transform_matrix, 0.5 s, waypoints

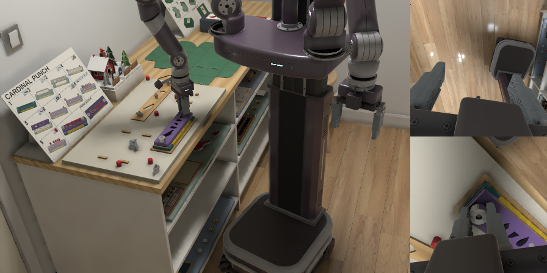R 187 -322 71, 0 0 -100, 39 92 0, 24. L 364 424 340, 0 0 -100, 0 -100 0, 94. Base. Camera 1393 782 1048, -63 -53 -56, -60 80 -7
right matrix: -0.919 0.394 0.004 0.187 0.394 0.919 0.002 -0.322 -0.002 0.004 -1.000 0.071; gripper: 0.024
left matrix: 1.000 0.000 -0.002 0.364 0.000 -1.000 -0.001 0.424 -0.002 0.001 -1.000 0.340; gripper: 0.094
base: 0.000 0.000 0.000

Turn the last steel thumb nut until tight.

right matrix: -0.830 0.558 0.002 0.186 0.558 0.830 0.001 -0.323 -0.001 0.002 -1.000 0.071; gripper: 0.034
left matrix: 1.000 0.000 -0.001 0.364 0.000 -1.000 -0.001 0.424 -0.001 0.001 -1.000 0.340
